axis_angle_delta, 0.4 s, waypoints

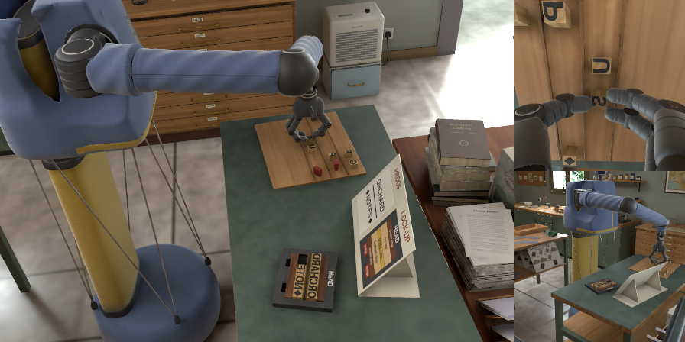R 691 68 31, 0 0 -100, -99 -13 0, 19, tips 0 -22 158, 15 19 160, -15 19 160. Camera 592 -1601 1289, -5 77 -64, 100 0 -7

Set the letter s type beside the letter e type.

position: -0.2 -1.2 3.8; rotation: 0.02 0.00 -1.00 4.0; gripper: 0.4; thumb: 0.0 0.2 -0.1; index: 0.0 -0.2 -0.1; middle: 0.0 -0.3 -0.1
